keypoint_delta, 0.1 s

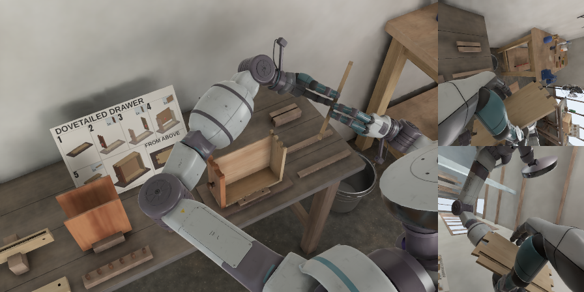R 319 940 851, -90 -11 42, -19 -77 -61, 94, tips 21 -1 153, 30 114 155, 6 114 155. L 311 909 894, 90 11 -42, -19 -77 -61, 84, tips 21 -6 154, 30 -110 155, 6 -110 154. Base. Camera 1266, -2 79 62, 100 3 0

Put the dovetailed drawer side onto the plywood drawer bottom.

R501500499503513510497489491t500493500i500509500m500509500 L500500500503511509497488491t502469498i500521499m500512499
